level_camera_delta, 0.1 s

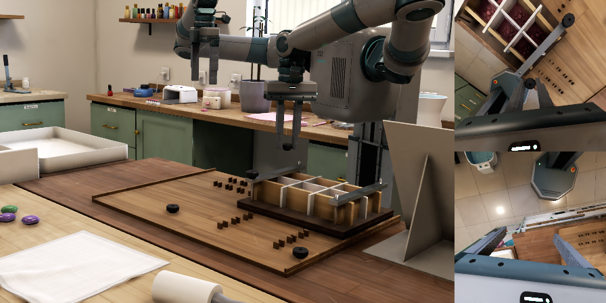R -73 151 1837, 0 100 0, 46 0 -89, 128. L 165 283 1430, 0 100 0, -99 0 -14, 29. Base. Camera 425, 1 21 98, 100 -3 0

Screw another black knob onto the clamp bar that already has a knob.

R500500500500500500500 L523509497500480499472
